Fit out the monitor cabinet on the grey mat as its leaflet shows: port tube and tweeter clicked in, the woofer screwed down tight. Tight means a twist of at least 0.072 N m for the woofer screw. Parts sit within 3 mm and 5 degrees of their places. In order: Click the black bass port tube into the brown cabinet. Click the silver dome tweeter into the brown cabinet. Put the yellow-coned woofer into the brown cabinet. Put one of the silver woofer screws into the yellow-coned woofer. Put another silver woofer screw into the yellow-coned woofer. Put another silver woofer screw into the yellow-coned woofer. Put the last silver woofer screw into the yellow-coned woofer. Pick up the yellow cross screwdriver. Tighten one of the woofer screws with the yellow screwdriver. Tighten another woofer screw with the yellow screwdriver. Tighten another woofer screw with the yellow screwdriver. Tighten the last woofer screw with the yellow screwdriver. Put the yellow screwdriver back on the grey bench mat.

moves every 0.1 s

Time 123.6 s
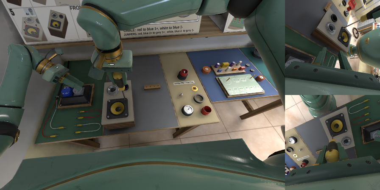C559 R478581313500600500400500502031e550512313 L428602324573566481526447419040e390582264 E495559

R498502501500545500500
R498501501500554501500
R499500501500555501500
R499500501500555501500e501512503
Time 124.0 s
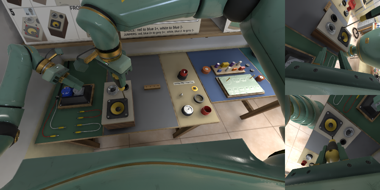C559 R478581313500600500426500567031e549514314 L428602324573566481526447419040e390582264 E495559

R499500501500555500500
R500500502500555500500
R500500502500555500500
R501500501501555500500
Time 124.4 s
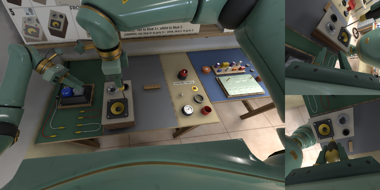C559 R477581314500600500497500600031e550518315 L428602324573566481526447419040e390582264 E495559

R501500501501556500500
R501500501500556500500
R502500501500555500500e501513502
R502500501500555500500
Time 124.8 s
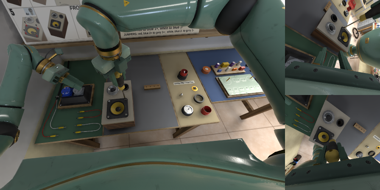C559 R478581315500600500570500571031e550522315 L428602324573566481526447419040e390582264 E495559

R502500500500552500500
R502500500500539500500
R501500499500526500500
R501500500500519500500
